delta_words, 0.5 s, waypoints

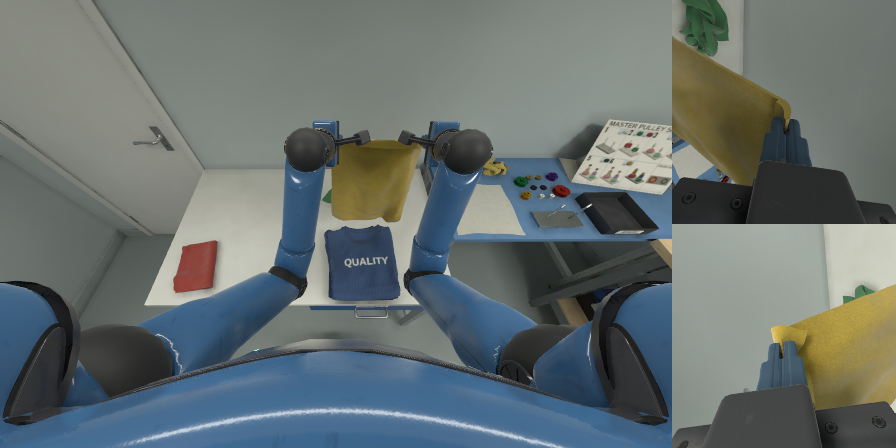R 243 380 507, 7 53 85, 0 85 -53, 3. L 2 379 506, 24 52 82, 0 -84 54, 4. Base. Head 0 57. Camera 1757, 0 84 54, 100 0 0

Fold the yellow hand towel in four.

R near 1 tipaway 0 close 3 L near 1 tipaway 0 close 3 B439609499 E501500
